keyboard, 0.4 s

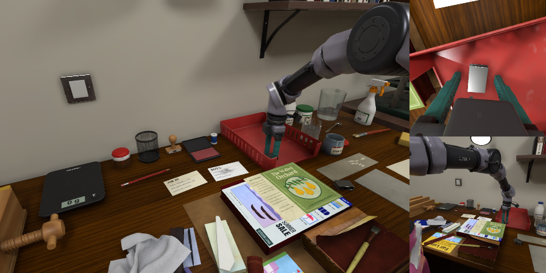R 251 478 732, 0 100 0, -12 0 99, 60. Camera 1258, 0 48 88, 100 0 0

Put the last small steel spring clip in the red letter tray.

> d13 r68 s10 e2
